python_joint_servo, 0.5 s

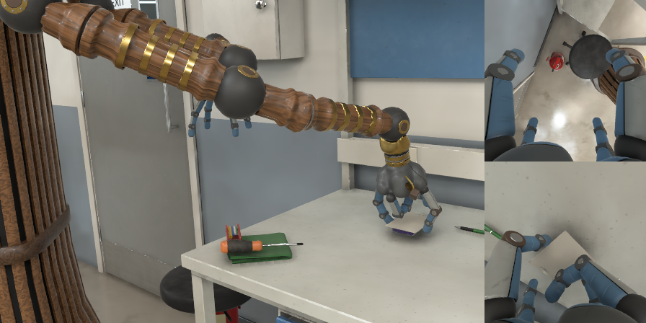R joints 5 61 -72 37 63 -61 -106, 904 -12 36, 20 19 -96, -71 71 -1, 82, tips 0 -51 179, -26 0 113, 0 50 181, -110 0 179. L joints -22 69 95 128 -70 -99 13, 415 527 228, 0 0 -100, 47 -88 0, 195, tips 0 110 179, 110 0 179, 0 -110 179, -110 0 179. Torso joints 449. Camera 490 -1359 531, 0 98 -22, 100 -1 -6
right.servo_j([0.091, 1.073, -1.259, 0.641, 1.102, -1.071, -1.853])
right.gripper.move(0.082)
right.move_thumb(0.000, -0.051, 0.179)
right.move_index(-0.026, 0.000, 0.113)
right.move_middle(0.000, 0.050, 0.181)
right.move_ring(-0.110, 0.000, 0.179)
left.servo_j([-0.390, 1.202, 1.663, 2.242, -1.221, -1.731, 0.220])
left.gripper.move(0.195)
left.move_thumb(0.000, 0.110, 0.179)
left.move_index(0.110, 0.000, 0.179)
left.move_middle(0.000, -0.110, 0.179)
left.move_ring(-0.110, 0.000, 0.179)
torso.move(0.449)

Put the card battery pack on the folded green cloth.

right.servo_j([0.306, 1.086, -1.348, 1.080, 1.097, -1.262, -1.804])
right.gripper.move(0.065)
right.move_thumb(0.000, -0.045, 0.178)
right.move_index(-0.026, 0.000, 0.114)
right.move_middle(0.000, 0.048, 0.181)
right.move_ring(-0.109, 0.000, 0.179)
left.servo_j([-0.390, 1.202, 1.664, 2.242, -1.220, -1.731, 0.219])
